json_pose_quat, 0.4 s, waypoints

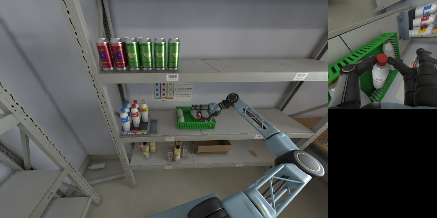R 677 -321 1059, 33 69 -65, 47 48 74, 22, tips 0 -25 175, 30 99 175, 0 21 177, -30 103 173. Base. Head -15 34. Camera 25 179 1650, 80 -22 -56, -27 -96 0
{"arm": {"position": [0.677, -0.321, 1.059], "rotation": [0.049, 0.296, 0.858, 0.416], "gripper": 0.022, "thumb": [0.000, -0.025, 0.175], "index": [0.030, 0.099, 0.175], "middle": [0.000, 0.021, 0.177], "ring": [-0.030, 0.103, 0.173]}, "base": [0.000, 0.000, 0.000], "head": [-0.270, 0.595]}

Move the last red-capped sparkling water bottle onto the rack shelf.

{"arm": {"position": [0.689, -0.332, 1.090], "rotation": [0.008, 0.394, 0.776, 0.493], "gripper": 0.008, "thumb": [0.000, 0.006, 0.162], "index": [0.030, 0.098, 0.176], "middle": [0.000, -0.023, 0.153], "ring": [-0.030, 0.108, 0.170]}}
